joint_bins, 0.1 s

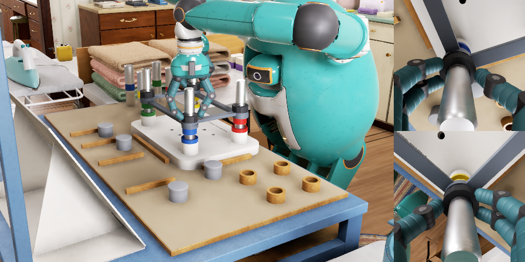R joints 124 67 -82 139 108 -79 141, 306 -117 142, 0 0 -100, 72 -70 0, 33, tips 0 -25 145, 12 25 146, -12 25 146. L joints 112 61 -76 109 -78 89 -130, 456 124 142, 0 0 -100, -92 39 0, 33, tips 0 25 145, 12 -25 146, -12 -24 146. Torso joints 427. Base. Camera 1012 1100 516, -47 -81 -35, -86 51 0

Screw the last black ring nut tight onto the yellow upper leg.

130 128 127 128 128 129 153 36 128 128 128 128 128 128 128 128 128 128 128 128 128 128 128 126 36 128 128 128 128 128 128 128 128 128 128 128 128 128
